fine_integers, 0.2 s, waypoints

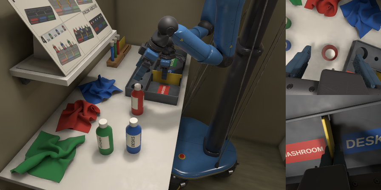R 276 60 49, 0 0 -100, -1 -100 0, 8. L 358 336 234, 46 8 -88, 17 -99 0, 94. Base. Camera 164 1080 704, 18 -77 -62, -97 -25 3
27553,6008,4909,31408,-145,-43,754,35763,33635,23432,-29980,-2572,-7438,9400,0,0,0

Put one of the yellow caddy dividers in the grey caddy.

27570,6013,5136,31398,-160,-108,19,35808,33624,23443,-29980,-2572,-7430,9400,0,-2,-3
